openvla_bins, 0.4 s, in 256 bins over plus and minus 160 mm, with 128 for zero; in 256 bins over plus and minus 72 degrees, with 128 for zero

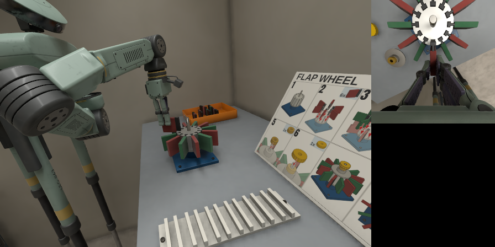R -73 -14 641, 14 93 33, -31 36 -88, 11. Base. Camera 349, -14 -93 -34

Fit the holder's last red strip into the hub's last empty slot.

129 135 130 128 128 128 0 128 128 128
